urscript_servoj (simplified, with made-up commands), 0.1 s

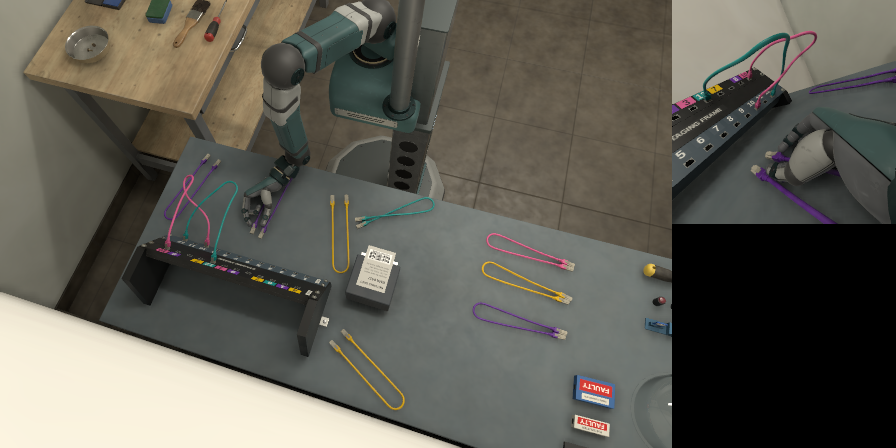R joints -65 65 119 -77 78, 263 530 849, -23 91 -35, 97 24 -1, 11, tips 16 28 125, 16 65 125, 6 44 74. Torso joints 670. Base. Camera -175 935 2090, 16 -35 -93, -95 -30 -5
servoj([-1.1407, 1.1265, 2.0688, -1.3373, 1.3543])
rq_move(225)
set_thumb([0.016, 0.028, 0.125])
set_index([0.016, 0.065, 0.125])
set_middle([0.006, 0.044, 0.074])
set_torso([0.670])
set_base([0.000, 0.000, 0.0000])

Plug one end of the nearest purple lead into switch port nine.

servoj([-1.1394, 1.1317, 2.0642, -1.3358, 1.3517])
rq_move(233)
set_thumb([0.013, 0.034, 0.125])
set_index([0.016, 0.062, 0.126])
set_base([0.000, 0.000, -0.0001])
